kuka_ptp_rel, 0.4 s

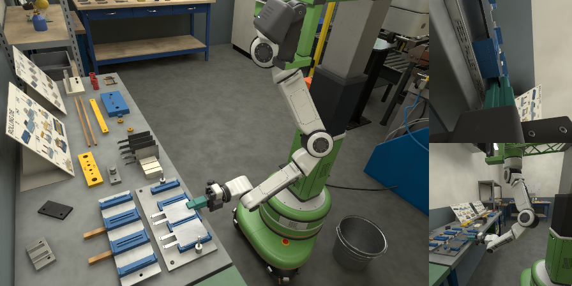R joints 60 -46 -36 86 -50 40 -76, 689 127 30, 100 -2 0, 0 0 100, 3. Torso joints 584. Base. Camera 976 741 841, -41 -68 -61, -87 48 5

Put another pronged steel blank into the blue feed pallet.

PTP_REL {A1 0.00, A2 0.02, A3 -0.02, A4 -0.03, A5 -0.07, A6 -0.21, A7 0.04}
GRIP(17.5)
